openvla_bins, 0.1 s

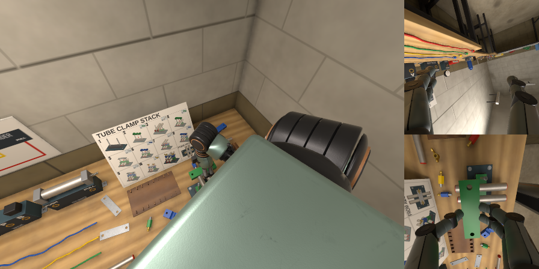R 4 145 710, 0 59 81, 46 72 -52, 26, tips 0 -23 144, 12 20 146, -12 20 146. L -525 625 400, -95 25 18, 1 60 -80, 126, tips 0 75 145, 12 -74 147, -12 -74 147. Base. Head -47 54. Camera 824, 0 -59 -81

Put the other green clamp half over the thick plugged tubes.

130 130 128 128 128 128 22 128 128 128 128 128 128 128 128 128 128 128 128 128 128 128 255 128 128 128 128 128 128 128 128 128 128 128 128 128 128
